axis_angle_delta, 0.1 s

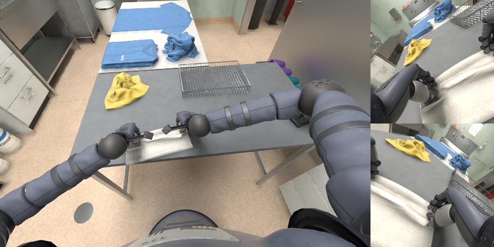R 511 -26 858, 7 13 -99, 98 15 9, 7, tips 15 36 124, 21 58 126, 4 58 125, -13 58 121, -28 60 109. L 475 159 860, 11 -11 -99, -98 -15 -9, 7, tips 15 -36 124, 21 -57 125, 4 -58 125, -12 -58 122, -28 -60 109. Base. Head -6 54. Camera 122 -7 1441, 58 -6 -81, -10 -99 0

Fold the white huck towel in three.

right position: 0.0 0.0 -0.1; rotation: -0.25 0.76 -0.61 0.1; gripper: 1.9; thumb: 0.0 -1.1 0.1; index: 0.0 0.8 0.0; middle: -0.1 1.0 0.1; ring: 0.0 0.9 0.0; little: 0.0 0.8 0.0
left position: 0.0 0.0 -0.1; gripper: 1.7; thumb: 0.0 0.8 0.0; index: 0.0 -0.9 0.0; middle: 0.0 -0.9 0.0; ring: 0.0 -0.8 0.0; little: 0.0 -0.8 0.0
base: 0.0 0.0 0.0
head: -0.2 0.0
